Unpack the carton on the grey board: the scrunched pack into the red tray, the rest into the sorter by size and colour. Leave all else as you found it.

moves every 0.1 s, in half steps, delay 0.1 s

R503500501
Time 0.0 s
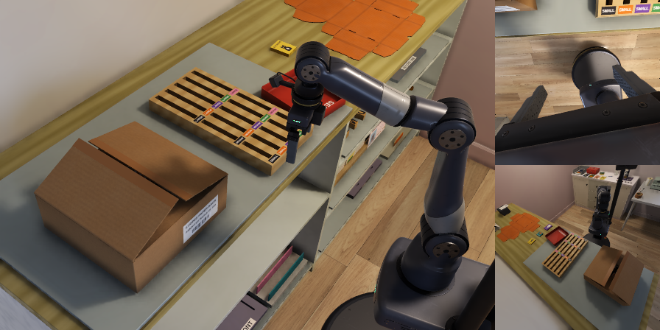C545 R550725497500600500538500593110e628695485

R503496501
R501488502e500490500
R500478500e500476500
R502468499e502466499
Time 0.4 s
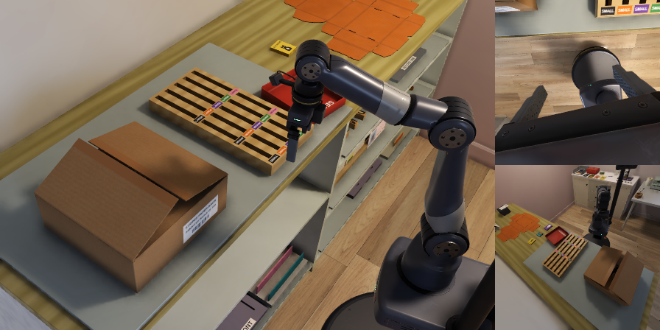C545 R550724497500600500538500593110e628694485

R503458501e500462500
R503450501e498460501
R503450501e496460501
R503456501e498460501
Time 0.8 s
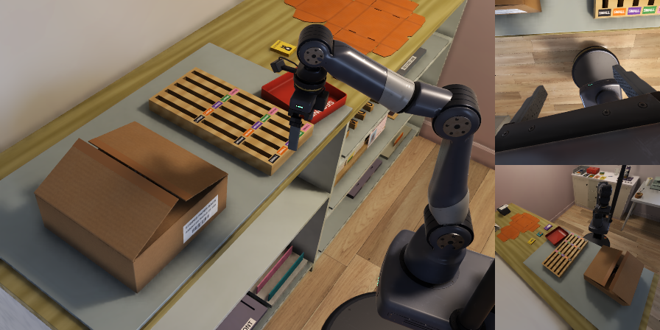C545 R550714497500600500538500593110e628686485

R501458502e500460500
R501460502e500460500
R500458500e500460500
R502458499e500460500
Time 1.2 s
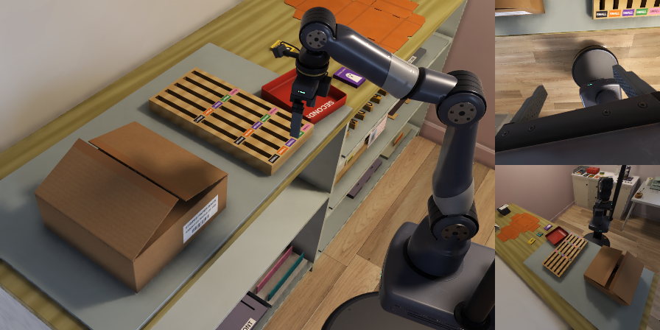C545 R550705497500600500538500593110e628677485

R503460501e502460499
R503460501e500460500
R503460501e500460500
R503460501e500460500
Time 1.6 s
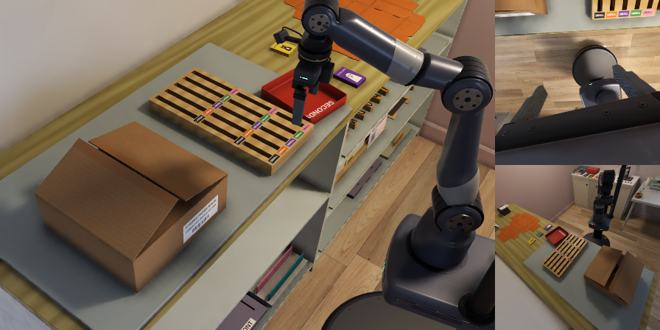C545 R550696497500600500538500593110e627668485

R501462502e500460500
R501460502e500458500
R503458501e500458500
R503456501e500458500
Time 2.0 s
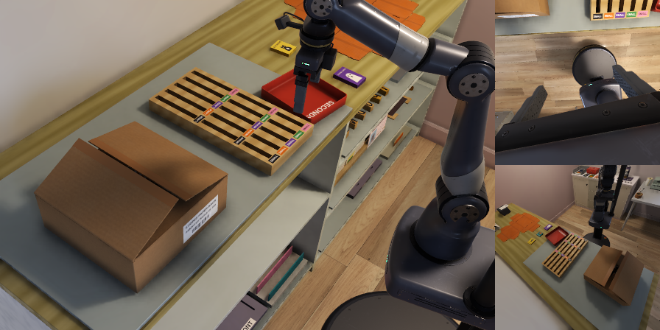C545 R550687497500600500538500593110e628659485

R502458499e500460500
R502460499e500460500
R503460501e500460500
R503462501e502460499
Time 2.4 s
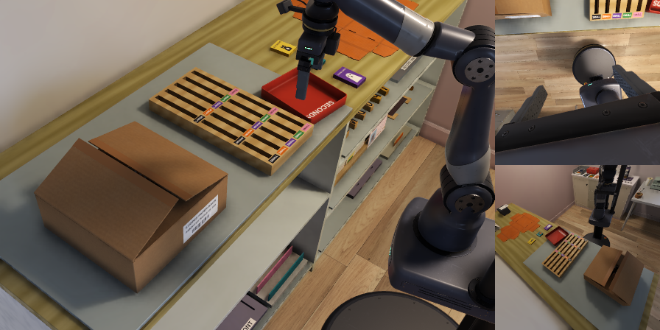C545 R550678497500600500538500593110e628650485

R501470502e504458499
R501482502e504470499
R503494501
hold
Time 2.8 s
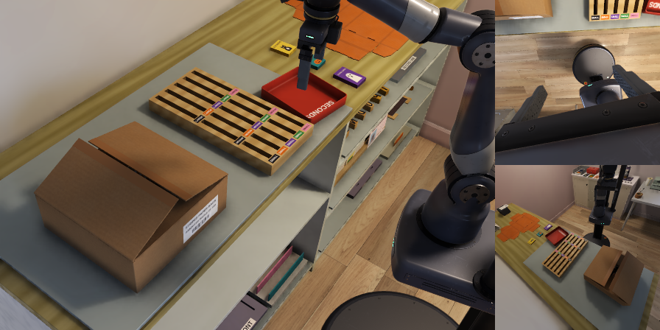C545 R550673497500600500538500593110e628642485

hold
hold
hold
B504501500
B514505500
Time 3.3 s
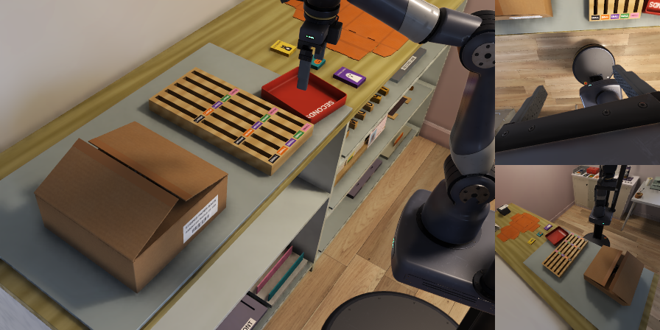C545 R550673497500600500538500593110e628642485

B527510500
B539514499
B548517499
B554519500
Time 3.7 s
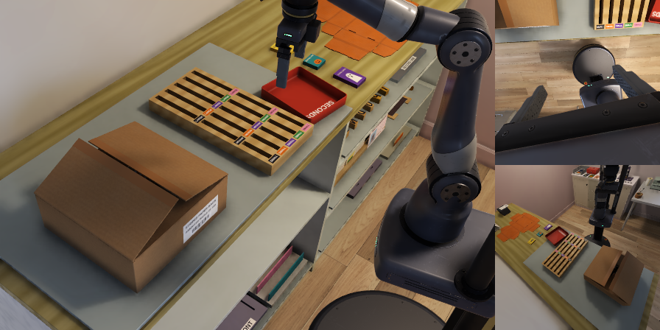C545 R536673498500600500538500592110e617642485

B556519500
B554518499
B549517499
B539514500
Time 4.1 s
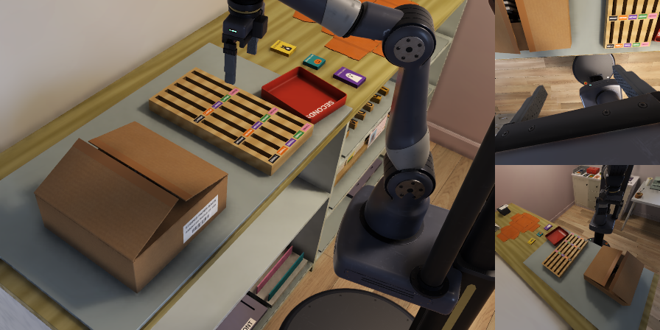C545 R510673500500600500538500592110e592642487

B526509500
B514505500
hold
hold
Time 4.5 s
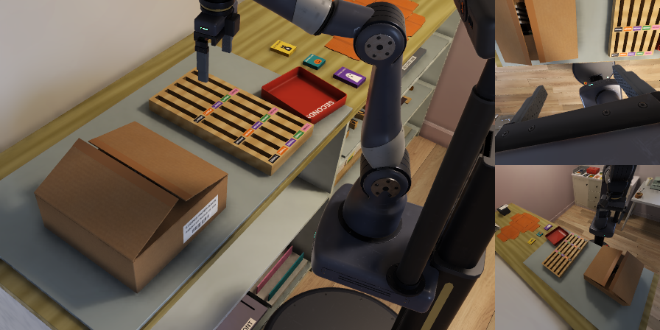C545 R500673500500600500538500592110e579642487

hold
hold
hold
hold
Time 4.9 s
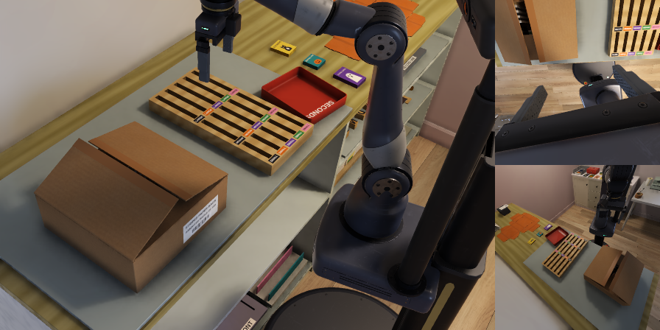C545 R500673500500600500538500592110e578642487

R502502499500500500460
R502520487501504504460
R500542470505508509460
R499562454507512513460
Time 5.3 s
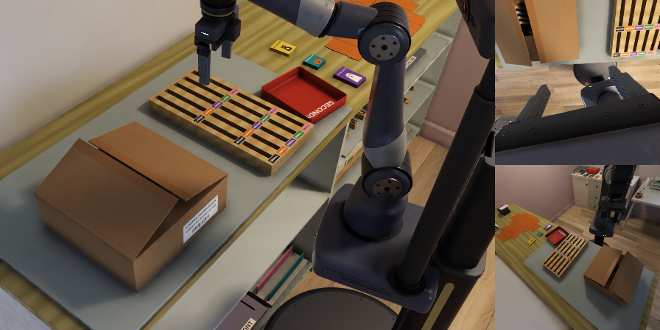C545 R500677498498600501540500592094e580642487

R498578446507514514460
R496586442508516516460
R496586442510516518460
R495586443510514518460
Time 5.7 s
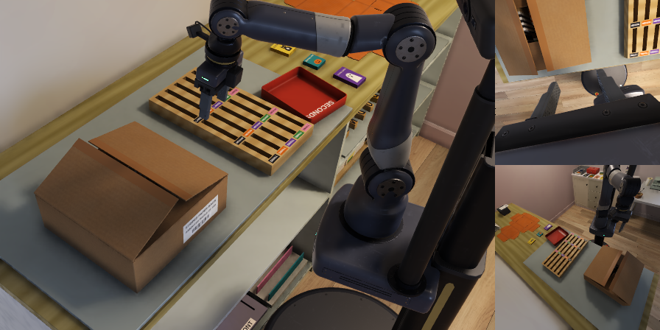C545 R499694486488599508550499586058e589640484

R493586445511512519460
R493586450512508523460
R491588450516506526465
R490590453518506528500
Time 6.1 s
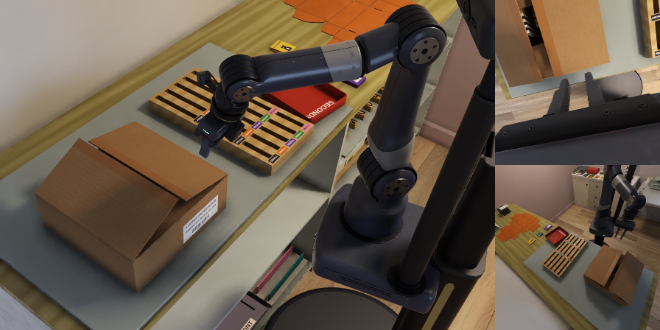C545 R497714474474594520557499582022e592640482

R488590455519504529500
R486588460520502531500
R487580464519500529500
R489564470517500524500
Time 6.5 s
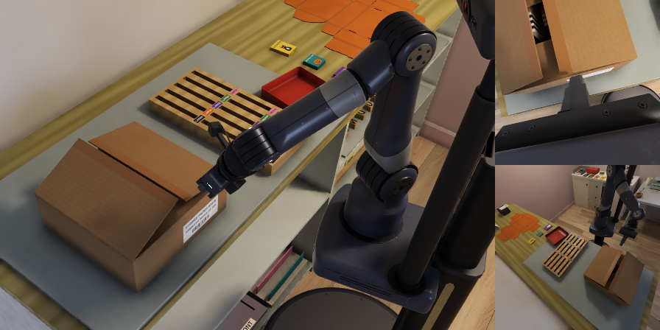C545 R494734464455582534560500580000e587641477

R493544479510500518500
R499524490
R502504499501500504500
hold
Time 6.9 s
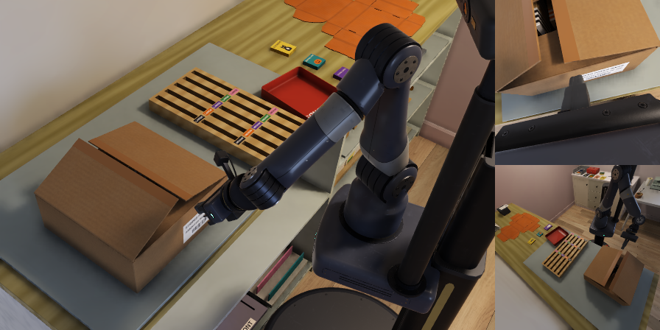C545 R493742460446574540559500580000e579643470

R501498502
hold
hold
R502498506
R503498508
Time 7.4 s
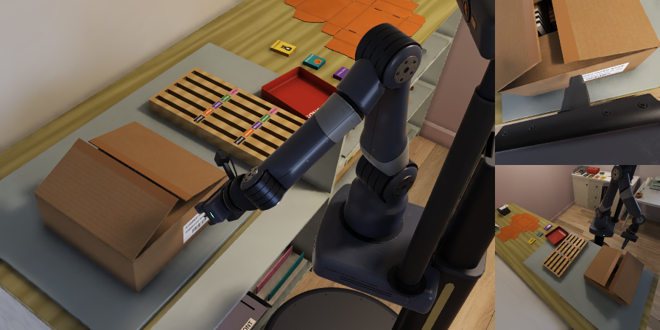C545 R493742460446574540559500580000e579643470

hold
hold
hold
R487510511
R475522519499502498500
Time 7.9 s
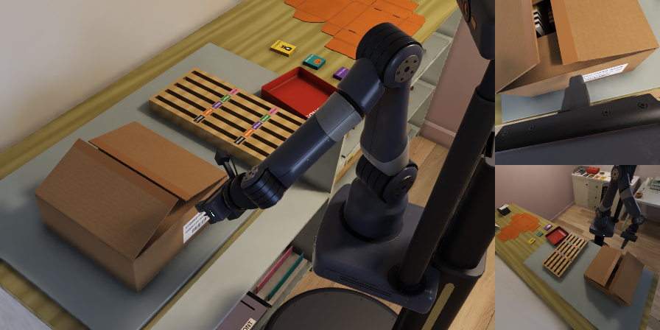C545 R492742461446574540559500580000e579643470

R469518526
R473502526
R490468527
R512438528
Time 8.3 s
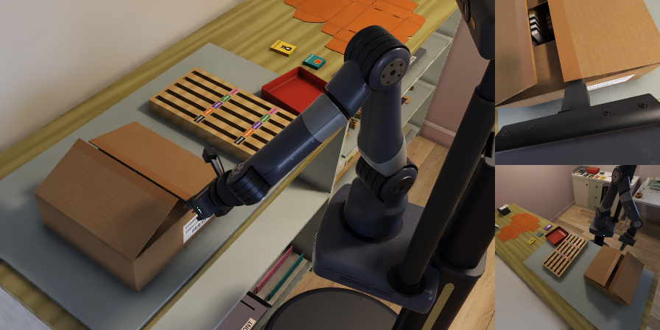C545 R486744466447575540560500580000e574644470

R526422537
R534422549
R542430559
R546440564
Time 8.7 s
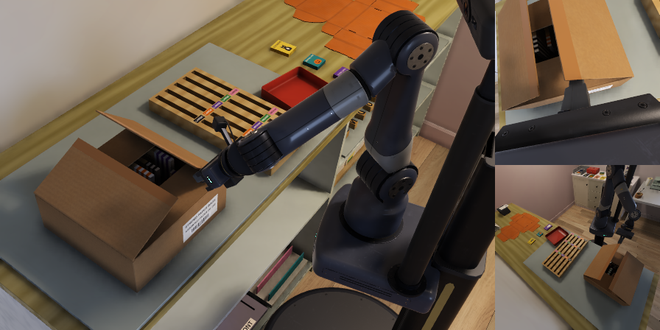C545 R492728474447575540560500580000e588640478

R552448571
R556458574
R559474577
R556490574
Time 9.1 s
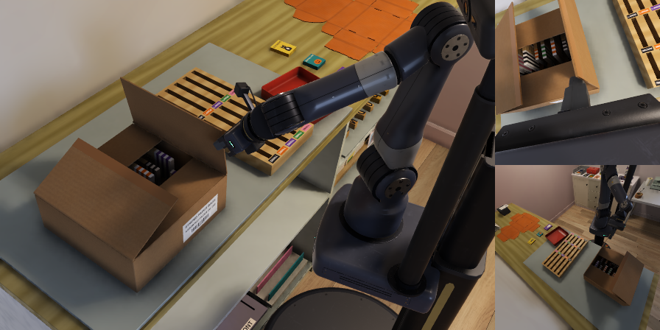C545 R504718490447575540560500580000e607639485

R544500559
R532504542
R516504522
R505502507
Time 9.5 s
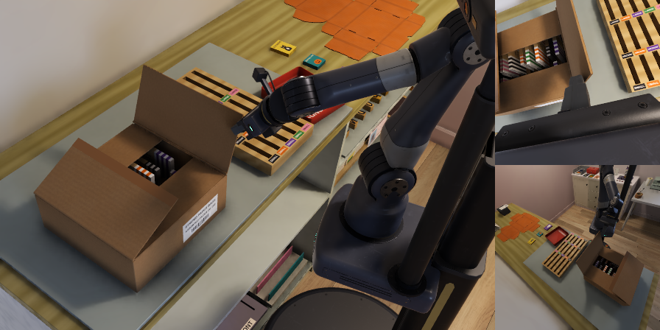C545 R512718501447575540560500580000e620641486

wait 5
R500500500
hold
hold
hold
R490510478
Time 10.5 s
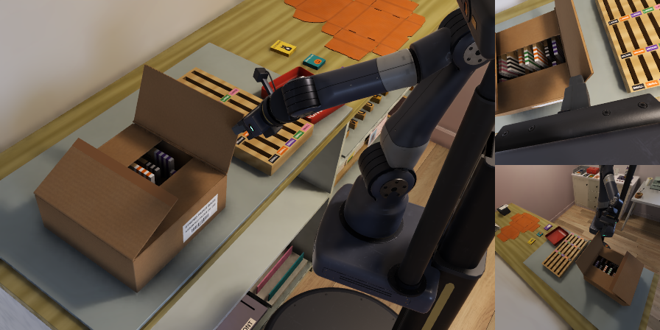C545 R512718501447575540560500580000e620641486

R477520453
R465530432
R459536419
R454540412
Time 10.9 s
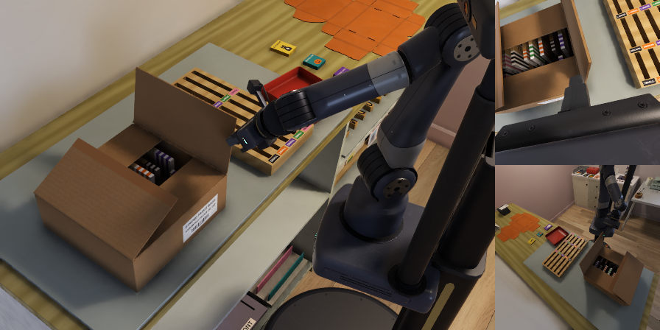C545 R508722492447575540560500580000e611640486

R454540410
R451540409
R452538411
R450538414
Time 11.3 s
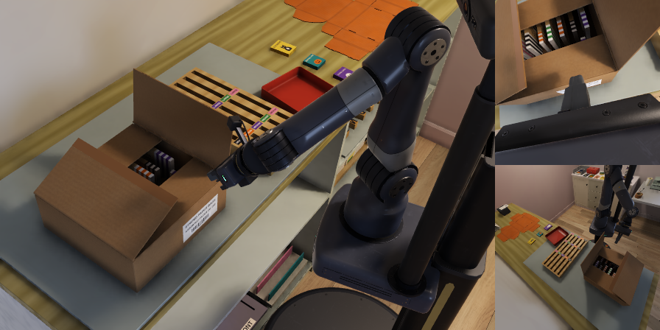C545 R497731472447574541560500580000e591640479

R451538420
R458532434
R471522453
R486510477499498503500
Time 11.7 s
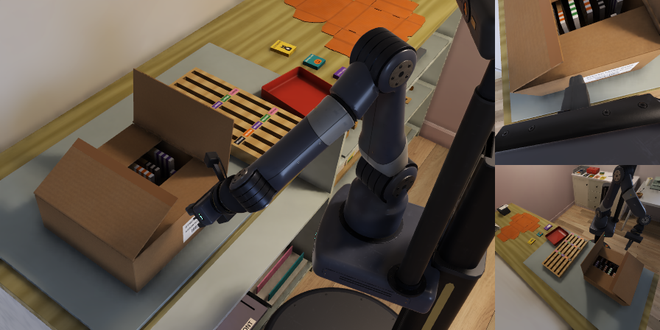C545 R487739454447575541560499580000e575645467

hold
hold
R503498503500500500500
hold
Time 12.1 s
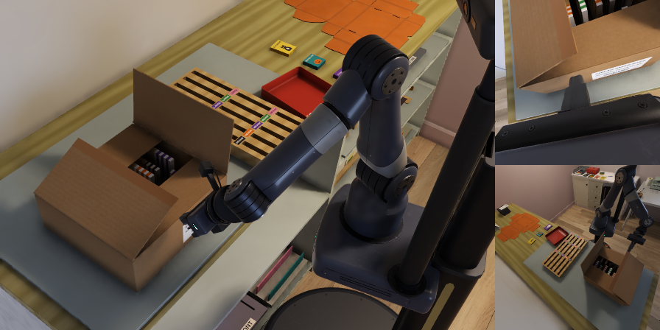C545 R485741451446574540560500580000e573646465

R499500504
R486506515
R471514527
R462514530
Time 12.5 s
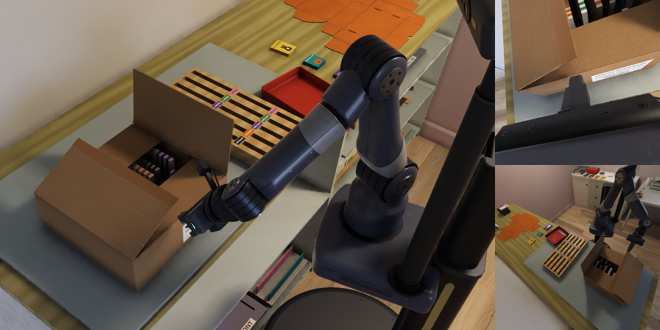C545 R483742453446574540560500580000e572646465

R463500526
R470466504
R474434481
R466422459
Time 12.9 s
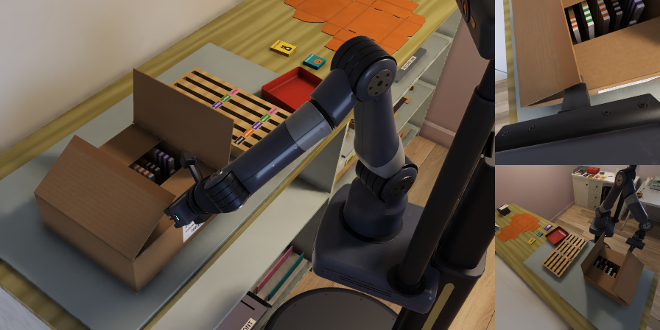C545 R475738456446574540560500580000e568647465

R456422441
R448432431
R444442426
R440458421
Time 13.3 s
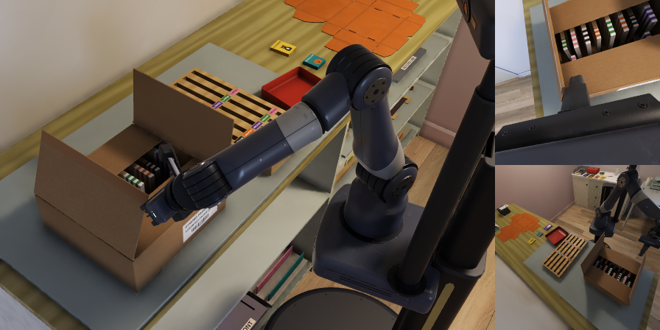C545 R465722442446574540560500580000e565650462

R441474423
R449490433
R464502451
R483504476
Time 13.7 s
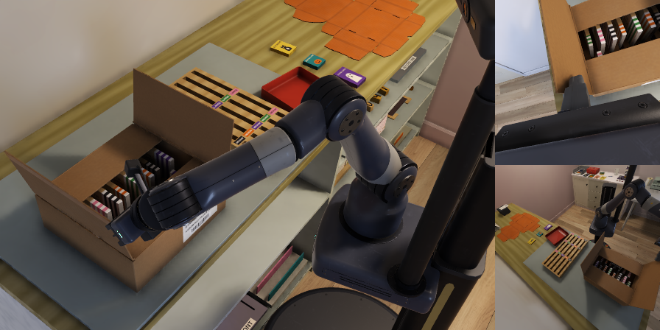C545 R453718426447575540560500580000e554659451

R496500495
hold
hold
hold
hold
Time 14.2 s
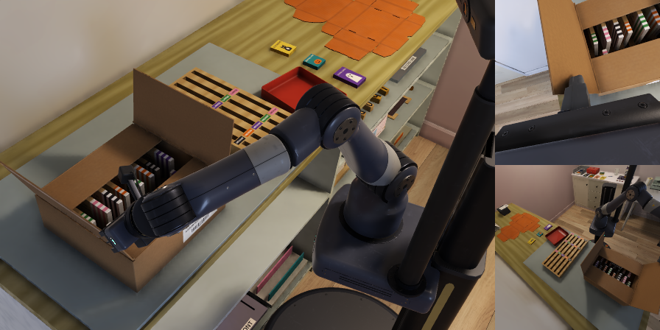C545 R451719424446574540560500580000e552662449

R503498501
hold
R503496501
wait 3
R518504521500500500522
R536512542
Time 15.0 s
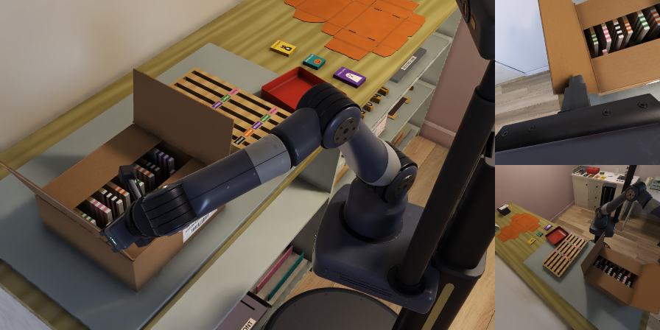C545 R452718424446574540560500580000e552662449

R549516561
R558520573
R559522583
R551526586499500498500
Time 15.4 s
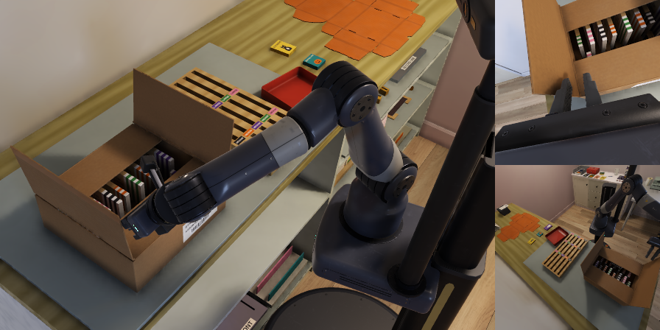C545 R461722436446574540560500580022e560653457

R533532594499500496500
R511534596499500496500
R486538594496500495500
R469538592495500493500
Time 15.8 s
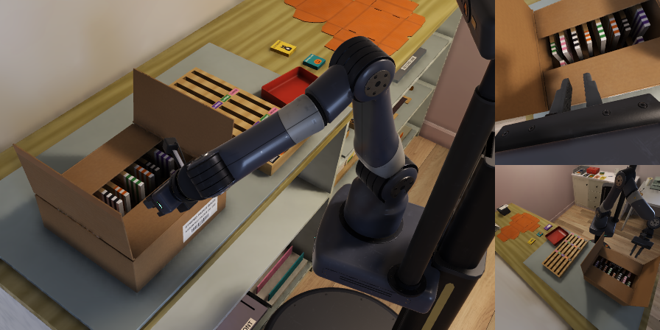C545 R468729456447575539559500580022e567648466

R461538588495500493500
R459538589496500495500
R459536587496500495500
R460534584496500495500
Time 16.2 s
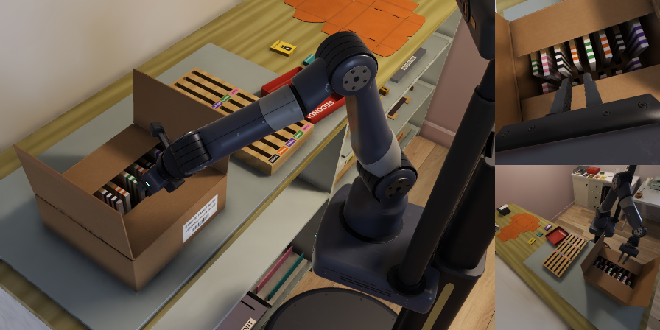C545 R460738475451579536559500581022e560650473

R469528568497500497500
R479520550497500497500
R490508527
hold
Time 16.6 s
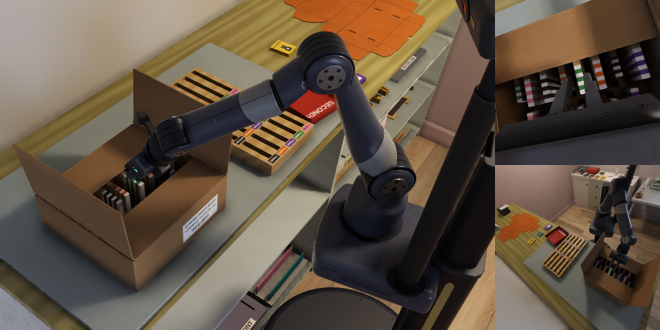C545 R452745490454582534559500581022e552654478

hold
hold
hold
hold
R504498499
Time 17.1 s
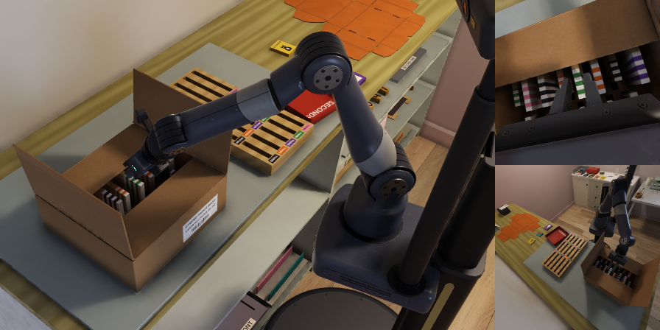C545 R452745491454582534559500581022e551654478

hold
hold
hold
R490514508501502502500
R477530514503502503500
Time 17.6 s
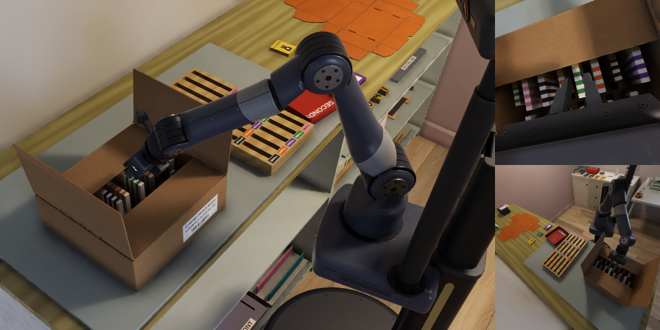C545 R452745491454582534559500580022e551654478

R471540521
R476536521
R481522519
R486498514
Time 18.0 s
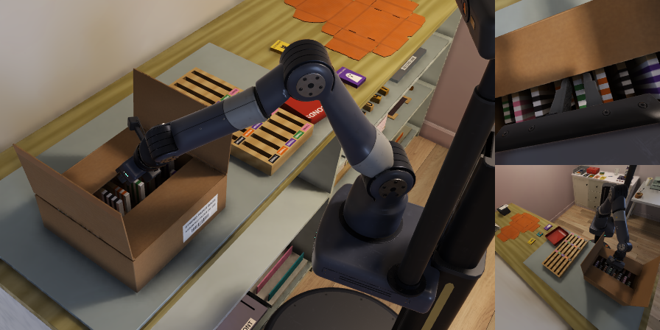C545 R445753495453581536560499580022e544659479

R489458510
R484422514501500504500
R474414524
R461418535503500503500
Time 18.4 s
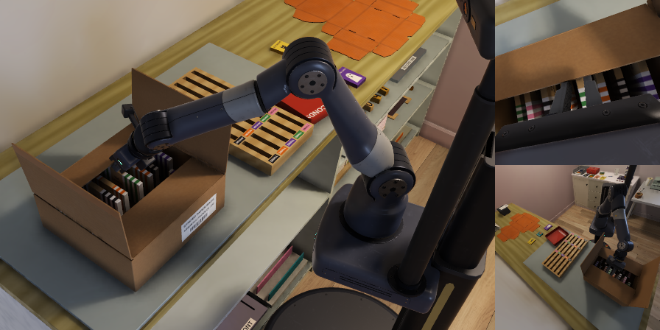C545 R442743497452580536560500580022e545658480

R448432544504500505500
R439450549504500505500
R434470553504500505500
R432488554504500505500
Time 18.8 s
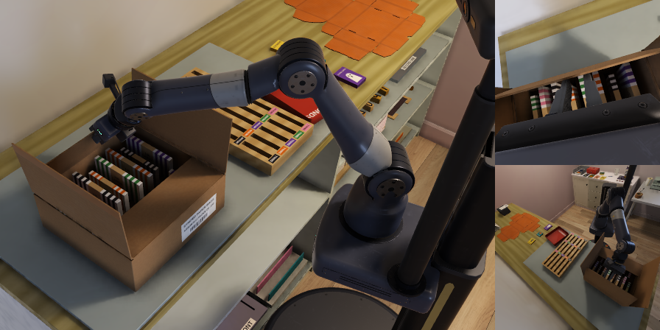C545 R430730506450578538560500580022e542661483

R443502548504500505500
R460508536502500506500
R481504519501500504500
R498500505
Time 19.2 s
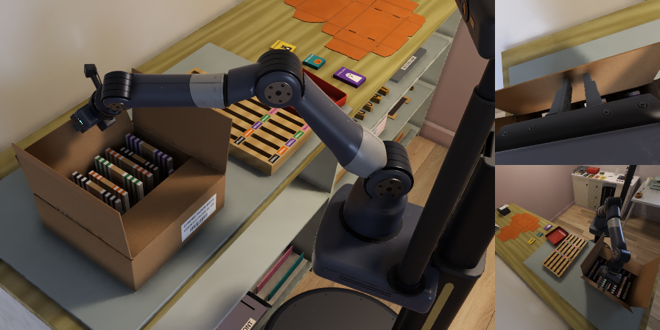C545 R418731515448576539560500580022e532671487

hold
hold
R521504493496500495478
R540510486489500487500
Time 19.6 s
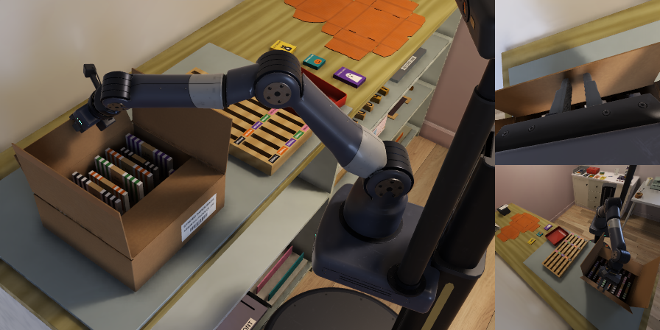C545 R418731515448576539560500580022e532671487

R560512479484500480500
R572518475480500473500
R575520471479500471500
R574520474477500472500
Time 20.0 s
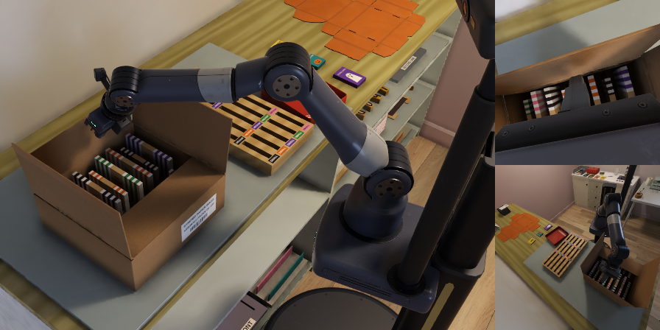C545 R431735510462588529560500580000e536667488

R569518478477500472500
R565516479479502469500
R557514480479502469500
R551514482477500470500
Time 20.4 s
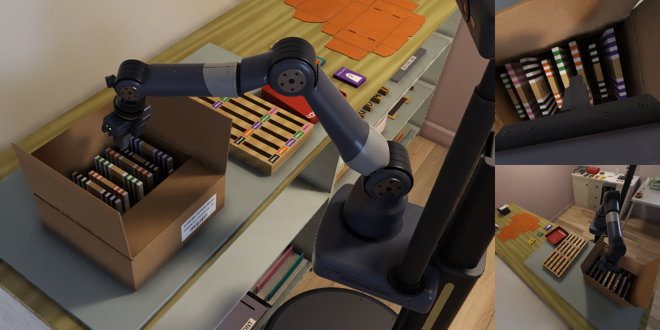C545 R445739505482597514560499580000e538664489

R546512486477500472500
R542510487479500471500
R540508488479500471500
R540508488477500472500
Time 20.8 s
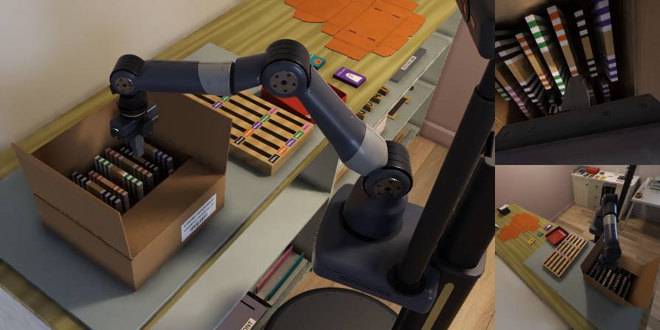C545 R455742501504600498560499580000e536667491

R540508488477500472500
R540508488477500470500
R538506489479500471500
R536506489480500473500
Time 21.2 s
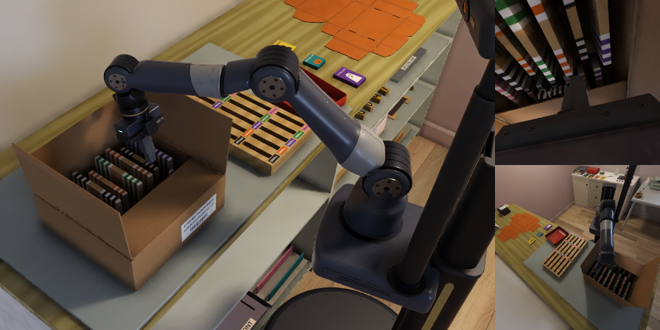C545 R463744499525595481560500580000e531673495

R531504491484500478500
R523502494488500483500
R514500497
hold
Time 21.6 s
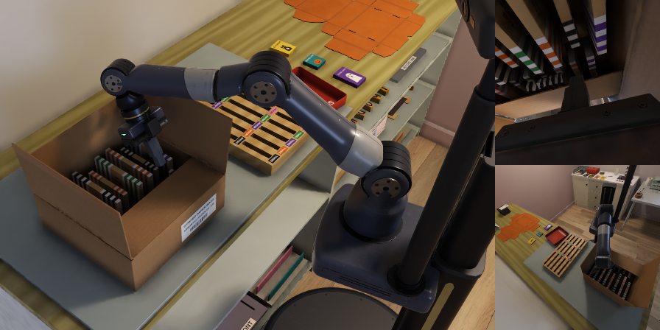C545 R468745497539588472560500580000e527679497

hold
hold
hold
R511518494501500502500
R521538488504500505500
